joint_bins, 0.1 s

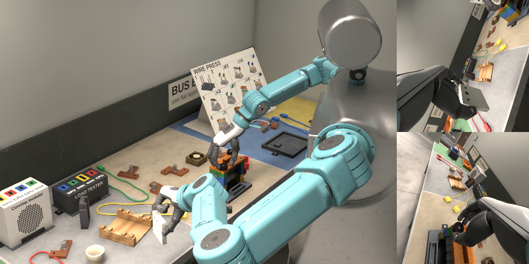R joints 50 75 -73 119 56 -39 20, 404 -288 133, -1 -1 -100, 84 54 -1, 31, tips 16 24 124, 24 70 125, 6 70 125. L joints 63 56 -86 128 13 -53 44, 458 152 192, 43 9 -90, -68 68 -26, 37, tips 15 -11 124, 15 -82 125, 6 -45 63. Torso joints 432. Base. Camera 33 1207 1002, 26 -86 -44, -95 -30 1

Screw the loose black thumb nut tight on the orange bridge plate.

139 126 118 118 164 128 76 84 128 128 128 128 128 128 128 128 128 128 128 128 128 128 128 128 59 128 128 128 128 128 128 128 128 128 128 128 128 128
